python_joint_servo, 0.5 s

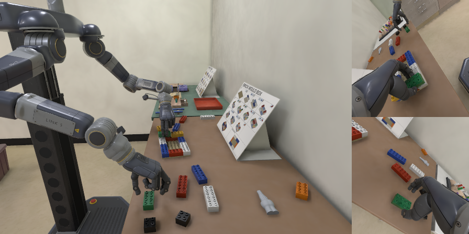R joints 90 68 -113 83 73 -29 -6, 450 -437 51, 0 0 -100, 100 10 0, 58, tips 15 10 124, 24 84 126, 7 83 125, -10 40 66, -21 39 59. L joints 32 43 -79 77 69 -61 -47, 462 10 55, -1 -1 -100, -17 99 -1, 27, tips 15 -26 124, 24 -67 125, 7 -67 125, -10 -43 56, -22 -42 51. Torso joints 639. Base. Camera 553 -962 465, -3 95 -32, 100 2 -3
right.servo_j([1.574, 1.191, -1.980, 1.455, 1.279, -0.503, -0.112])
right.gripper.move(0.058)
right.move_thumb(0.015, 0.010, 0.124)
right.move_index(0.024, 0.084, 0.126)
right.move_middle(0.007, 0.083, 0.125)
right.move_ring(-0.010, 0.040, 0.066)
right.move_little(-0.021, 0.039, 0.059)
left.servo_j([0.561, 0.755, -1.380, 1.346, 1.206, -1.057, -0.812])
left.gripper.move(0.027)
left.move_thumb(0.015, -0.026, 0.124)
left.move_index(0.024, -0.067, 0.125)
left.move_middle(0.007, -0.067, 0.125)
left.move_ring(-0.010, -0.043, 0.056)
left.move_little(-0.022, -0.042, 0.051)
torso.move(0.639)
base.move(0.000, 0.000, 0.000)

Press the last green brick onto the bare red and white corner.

right.servo_j([1.572, 1.191, -1.980, 1.453, 1.280, -0.503, -0.113])
right.gripper.move(0.059)
right.move_ring(-0.010, 0.040, 0.065)
right.move_little(-0.021, 0.039, 0.060)
left.servo_j([0.550, 0.746, -1.377, 1.314, 1.208, -1.041, -0.836])
left.gripper.move(0.011)
left.move_thumb(0.017, -0.043, 0.119)
left.move_index(0.023, -0.059, 0.123)
left.move_middle(0.006, -0.060, 0.122)
left.move_little(-0.021, -0.042, 0.051)
